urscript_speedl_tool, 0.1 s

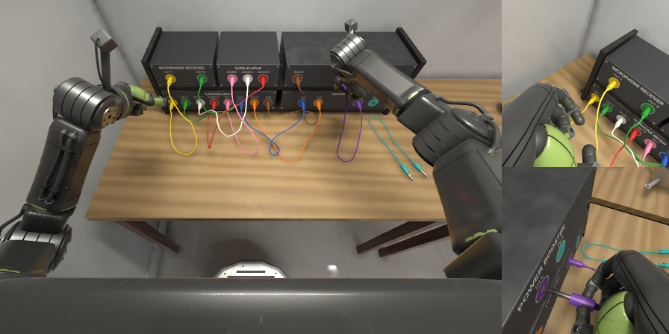R 312 477 592, -13 89 43, 99 17 -4, 1, tips 18 34 107, 19 55 108, 7 45 62, -10 44 55, -22 42 50. L -237 372 434, 52 66 54, 81 -18 -57, 15, tips 17 -26 107, 17 -68 108, 6 -44 74, -10 -40 66, -21 -39 59. Base. Head 0 58. Camera 639, 0 85 52, 100 0 0

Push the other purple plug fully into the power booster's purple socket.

speedl(in_tool([0.018, -0.003, 0.008, 0.00, 0.00, 0.00]), a=5) # right
rq_move(255) # right
set_thumb([0.000, 0.000, 0.000]) # right
set_index([0.000, 0.000, 0.000]) # right
set_middle([0.000, 0.000, 0.000]) # right
set_ring([0.000, 0.000, 0.000]) # right
set_little([0.000, 0.000, 0.000]) # right
speedl(in_tool([0.000, 0.000, 0.000, 0.00, 0.00, 0.00]), a=5) # left
rq_move(215) # left
set_thumb([0.000, 0.000, 0.000]) # left
set_index([0.000, 0.000, 0.000]) # left
set_middle([0.000, 0.000, 0.000]) # left
set_ring([0.000, 0.000, 0.000]) # left
set_little([0.000, 0.000, 0.000]) # left
set_base([0.000, 0.000, 0.00])
set_head([0.00, 0.00])
